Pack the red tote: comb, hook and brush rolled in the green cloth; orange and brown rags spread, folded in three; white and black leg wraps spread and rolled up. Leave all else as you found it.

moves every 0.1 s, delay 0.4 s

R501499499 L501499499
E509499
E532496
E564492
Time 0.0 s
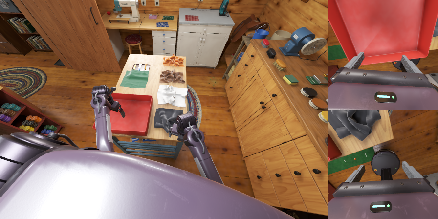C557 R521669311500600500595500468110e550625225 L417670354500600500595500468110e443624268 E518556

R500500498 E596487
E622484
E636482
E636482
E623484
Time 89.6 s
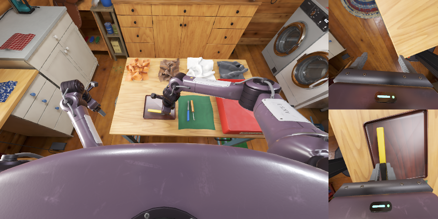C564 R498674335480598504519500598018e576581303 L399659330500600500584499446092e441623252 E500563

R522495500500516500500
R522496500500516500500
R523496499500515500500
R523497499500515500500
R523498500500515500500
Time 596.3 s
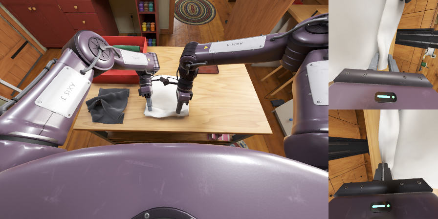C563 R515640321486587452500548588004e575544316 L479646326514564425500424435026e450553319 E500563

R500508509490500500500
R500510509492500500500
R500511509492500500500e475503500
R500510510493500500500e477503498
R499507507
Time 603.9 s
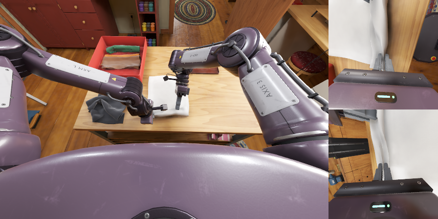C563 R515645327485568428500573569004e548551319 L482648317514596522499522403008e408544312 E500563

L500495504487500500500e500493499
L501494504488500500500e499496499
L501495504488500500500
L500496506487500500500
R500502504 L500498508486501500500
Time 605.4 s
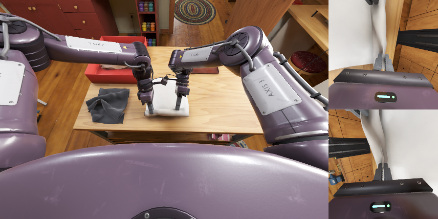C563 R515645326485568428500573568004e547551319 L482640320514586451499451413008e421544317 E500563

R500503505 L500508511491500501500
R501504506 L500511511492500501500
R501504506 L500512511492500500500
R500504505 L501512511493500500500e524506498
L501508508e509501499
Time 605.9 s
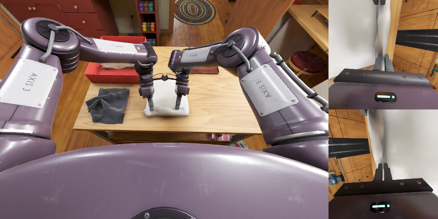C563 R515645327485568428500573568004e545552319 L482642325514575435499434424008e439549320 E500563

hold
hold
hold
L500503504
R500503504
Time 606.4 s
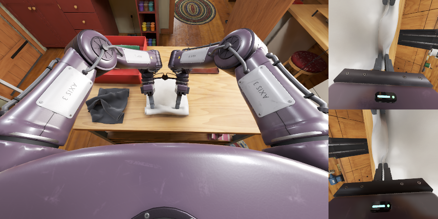C563 R515646328485568428500573568004e544552318 L482646329513568428499427432008e452553319 E500563

R500504507502500500500 L500505506501499500500
R500505509503500500500 L500507508503499500500
R500504508502501500500
R500504505501501500510 L500503504501500500505
R500502503500500500506
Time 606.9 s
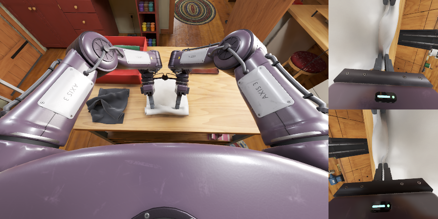C563 R515646329485568428500573569004e544553318 L482646329513568428499427431008e452554319 E500563

R500501502499500500516 L500502502500500500512
R499500501 L500501501
L500500502499500500500
R500501503
hold
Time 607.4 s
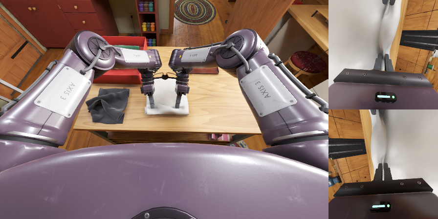C563 R515646330485570430500570571004e545552319 L482647330514571430500430429018e450553319 E500563

hold
R500503503501500500500 L500503504500500500500
R500502508503500500500 L500502509503500500500
R500501513506500499500 L500501514506500500503
R500501516507500499500 L499501517508500500500
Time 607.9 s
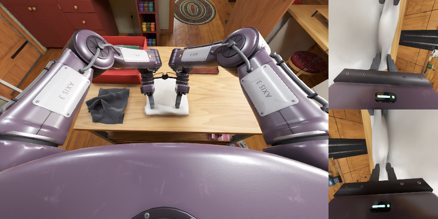C563 R515646330485570430501571571020e546552319 L482646330514570430499429429020e450553319 E500563

R500500516508500500504 L500500517508500500505
R500496514509500500500 L500495515509500500500
R500490513510500500508 L500491513510500501508
R500488512511500500500 L500488513511500500500
R500488510511500500500 L500488510511500500503
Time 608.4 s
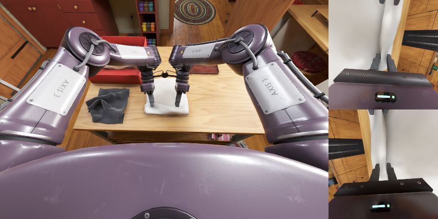C563 R515645334486577437501563577020e550549319 L482646335514577437499437423020e446551320 E500563

R500491503512500500500 L500491503512500500500
R500494495513500500505 L500494495512500500500
R500495491513500500500 L501494491513500500500
R500494491512500500500 L500495491513500500505
R500494491512500500500 L500495491512500500500
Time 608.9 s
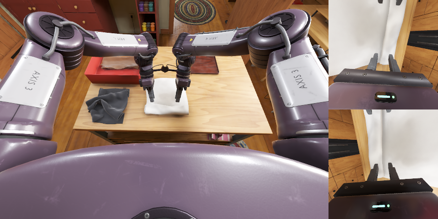C563 R515639339486588454501546589028e565541318 L482639340513588454499454411031e431543319 E500563

R500495491513500500504 L500495491512500500500
R500495491513500500500 L500494491513500500500
R499495491512500500500 L500495490513500500503
R499499491512500500500 L500499491512500500500
R500503491513500500500 L500503492512500500500
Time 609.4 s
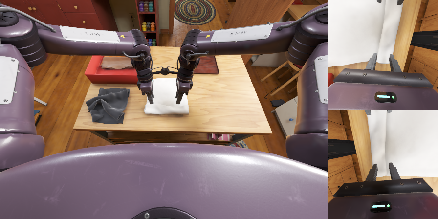C563 R515635334486597478501523597037e581536313 L482635334514596477499477403036e415538315 E500563

R501505491513500500500 L500505492512500500500
R500505492512500500504 L500505491513500500500
R500505491512500500500e505495496 L500505491513500500500
R500505491513500500500 L500505491512500500503
R500504491513500500500 L500504491512500500500e502496500
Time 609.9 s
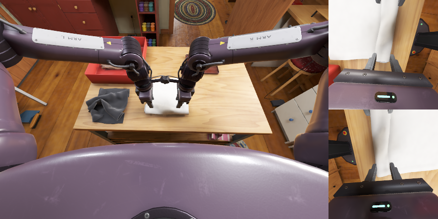C563 R515633328486599503501497600037e589535309 L482633329514599502499502400039e407536311 E500563

R500504492511500500500 L500504492512500500500e504495501
R500503495507500500500 L500503495508500500500
hold
hold
hold
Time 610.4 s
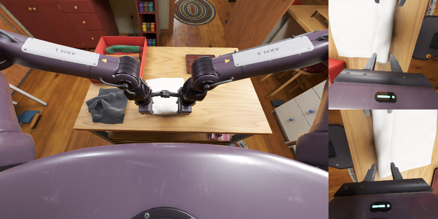C563 R515635323486595527501473596041e590535308 L482635323514595526499527404039e406536311 E500563

hold
hold
R500509503 L500509503
R500516504 L500517505
R500520505 L500520506
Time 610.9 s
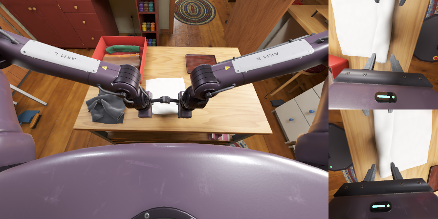C563 R515635322486594531501469595041e590535308 L482635322514594531499531405042e407536311 E500563

R499519506 L500518506
R500515504 L500515504
R500511502 L500512503
R500510502 L500511502
R500511503 L499510503
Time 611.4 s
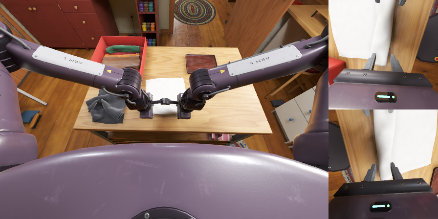C563 R515642323487594531501469595041e589540310 L482642324514594530499531405042e408541312 E500563

R500511503e498500501 L500510503
R500510503 L500510503
L500507502
R500503501500500500496 L500504502500500500496
L500502501
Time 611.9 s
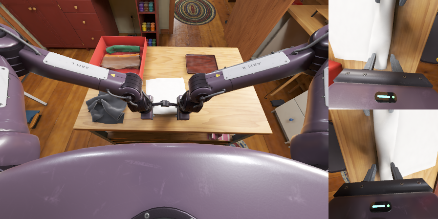C563 R515648324486594531501469595041e588543311 L482648325514594530499531405042e408544313 E500563

R500503500 L500502500
R500503500 L500503499
R500503499500500500496 L500503499499500500496
L500503499
R500503499500500500496 L500503499500500500496
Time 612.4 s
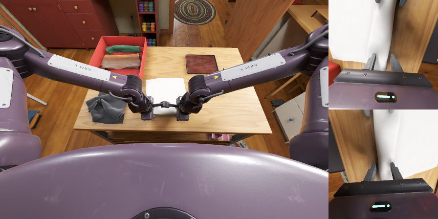C563 R515649324486594531501469595038e587543311 L482649325514594531499531405038e408545313 E500563

R500503499 L500503498
R500503499499500500496 L500503499499500500496
R500503499 L500503499
R500503499500500500496 L500504499500500500496
R500503499 L500504499
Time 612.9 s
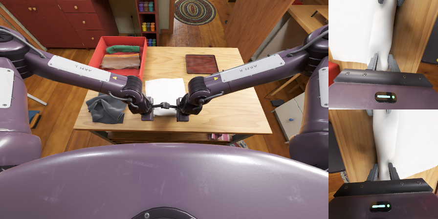C563 R515649323486594531501469595030e587544311 L482649324514594531499531405030e408545313 E500563

R500503499499500500496 L500504499499500500496
hold
R500503501500500500496 L500504500499500500496
hold
R500503501499499500496 L499504500499500500496
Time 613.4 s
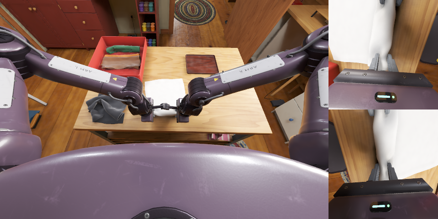C563 R515649323486594531501469595021e587544311 L482650324514594531500531405021e408546313 E500563

hold
hold
R500501492497500500500 L499501493496500501500e503494501
R500499484493500499496 L499499485493500501496e502492500
R501497480492500499500 L499498481492500500500
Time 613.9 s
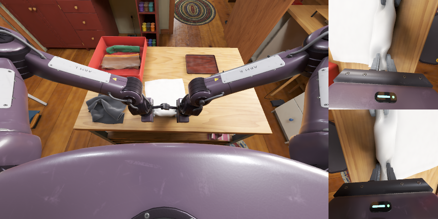C563 R515649323486594531500469595018e587544311 L482650323515594531499531405018e408546313 E500563

R501496480492500500496 L499497482492500500496
R500496481492500500500 L499496482492500500500
R500497484492500500496 L499497484491500500496
R500496492490500500500e500492499 L499496492490499500500
R500496501488500500506 L500496501488499501497
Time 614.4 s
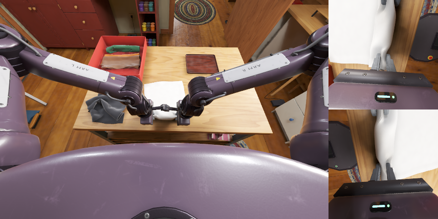C563 R515647314486597521501479598016e589543310 L482647316515597521499521402013e408543313 E500563

R500496505488500500506 L500496505487500500500
R500495506488500500506 L500496505488500500500
R499494506487500500500 L499495505488500500500
R499495505487500500506 L500495504487500500497
R499497507487500499500 L500496507487500500500
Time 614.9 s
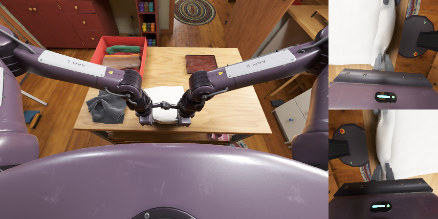C563 R515645310486599502501498600012e589541310 L482645312514599501499501400009e406543312 E500563

R500499510487500499500 L499498509487500500500
R500499511486500500500 L499499510486500500500
R499498511486500500500 L499499510486500501500
R499498510486500500500 L500499510486500501500
R499499511486500500500 L499499510486500500500e514497505
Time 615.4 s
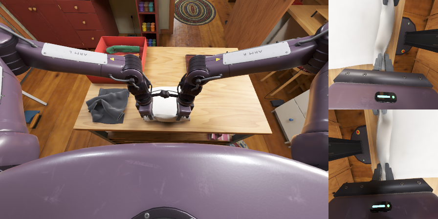C563 R515641314486597478501522597011e586541311 L481642314514596478499478402008e408542313 E500563

R500502514485500500500 L499501512485500500500
R500505516485500499500 L499504515484500500500
R500506517484500499500e468503510 L499507516483500500500
R499506518484500500500 L499507516484500500500
R499508516488500500500 L499508514488500500500
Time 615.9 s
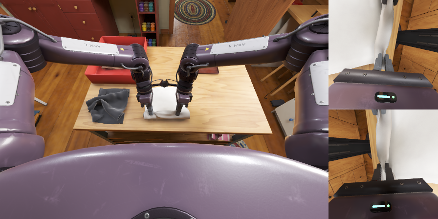C563 R514640319485587453501548588011e577543315 L481640320514587453499453412008e419543317 E500563

R499510513492500500500 L499510512492500500500
R500511512493500500500 L499511511493500501500
R500511512493500500500 L500511512493500501500
R499508510 L500508509
hold
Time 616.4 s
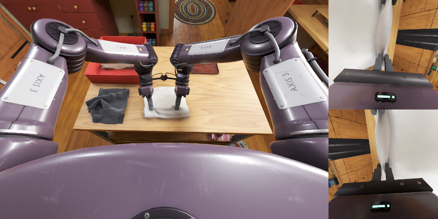C563 R514643326485573433501567574011e554548319 L481643326514573433499433426007e440549320 E500563

hold
hold
hold
R500501499499500500500 L500503504
R500500494498500500500
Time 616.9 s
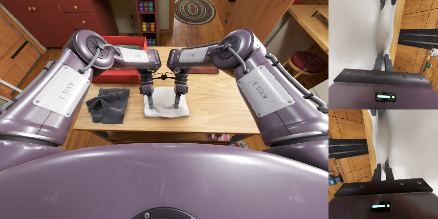C563 R514645329485569429500572570011e544552318 L481645329513569429499428430007e450553319 E500563

R501500492 L500503504
R501501493 L500503504
R500504498 L500505506500500500500
R500508502500500500500 L500508507501500500500
R500508503
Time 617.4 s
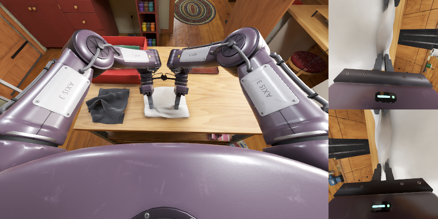C563 R514645326485568428500572569011e547551319 L481645329513569429499428430007e450553319 E500563

R500505503500500499510 L499504505500499500504
R500503503501500499500 L499502504
R500501502501500500512 L499501503500500500515
R501500502 L500501503
R500500502501500500500 L501500503
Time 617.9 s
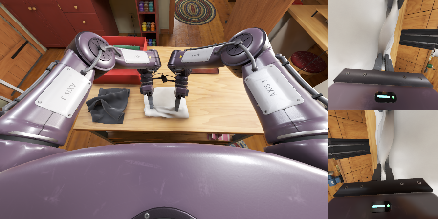C563 R514646325485569429501572569011e549552319 L481647330514570430499429429007e451554319 E500563

hold
R500502502
hold
R500502503 L500503504500500501500
R500502508501500500500 L500502507502500501500
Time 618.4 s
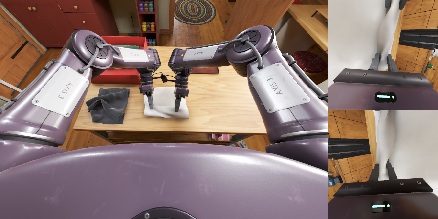C563 R514645325485570431501570571023e552551319 L481646330514570430499429429023e449553319 E500563

R500502513504500500500 L500501511504500500500
R500502515505500500500 L499501513505500500500
R500501515505500500503 L500502513505500500503
R500501515505500500500 L500502512505500500500
R500501515505500499504 L500501512505500500505
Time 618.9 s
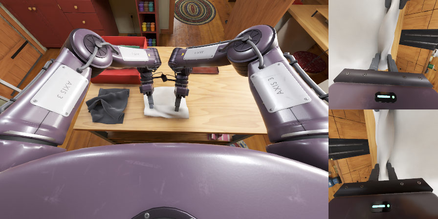C563 R514645327485572433500568573023e552551319 L481645331513572432499432427023e448552319 E500563

R500496515507500500500 L500496511507500500500
R500491516510500500503 L499491510510500500500
R500488516512500500500 L500488511511500500500
R499488514512500500500 L501488509511500500505
R500491505511500500500 L500491502512500500500
